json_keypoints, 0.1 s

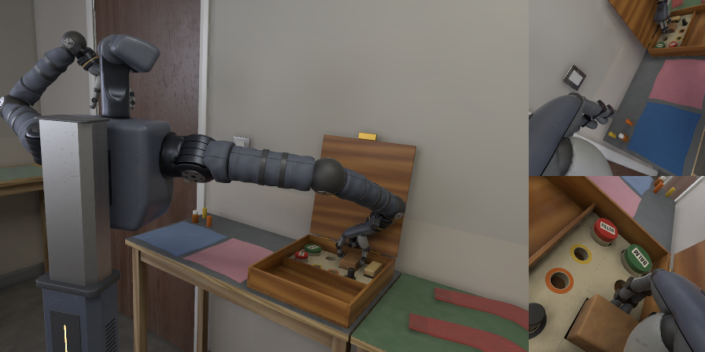R 342 -645 48, 2 -1 -100, 37 93 0, 47, tips 14 15 124, 23 77 125, 7 77 125, -10 43 56, -22 42 51. L 300 181 483, -1 -4 -100, -47 88 -3, 96, tips 15 12 123, 21 -106 124, 4 -106 125, -13 -107 122, -28 -104 102. Base. Camera -856 -607 564, 95 21 -22, 23 -97 6
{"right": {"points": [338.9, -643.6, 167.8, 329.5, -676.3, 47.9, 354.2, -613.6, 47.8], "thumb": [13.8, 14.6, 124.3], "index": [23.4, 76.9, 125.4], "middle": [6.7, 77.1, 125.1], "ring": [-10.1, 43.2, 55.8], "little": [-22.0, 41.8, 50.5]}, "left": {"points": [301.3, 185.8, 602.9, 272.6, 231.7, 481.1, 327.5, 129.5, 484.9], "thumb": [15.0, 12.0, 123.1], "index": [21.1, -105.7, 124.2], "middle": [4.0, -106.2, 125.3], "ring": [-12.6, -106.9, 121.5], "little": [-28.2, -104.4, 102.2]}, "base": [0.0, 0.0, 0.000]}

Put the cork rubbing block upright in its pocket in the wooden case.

{"right": {"points": [339.0, -643.6, 163.6, 332.2, -669.7, 43.7, 351.6, -620.6, 43.6], "thumb": [15.9, 26.6, 123.3], "index": [23.3, 71.0, 124.6], "middle": [6.0, 71.4, 124.3], "ring": [-10.2, 43.4, 55.7], "little": [-21.3, 41.0, 51.2]}, "left": {"points": [301.2, 185.7, 602.9, 272.5, 231.6, 481.2, 327.4, 129.5, 485.0]}}
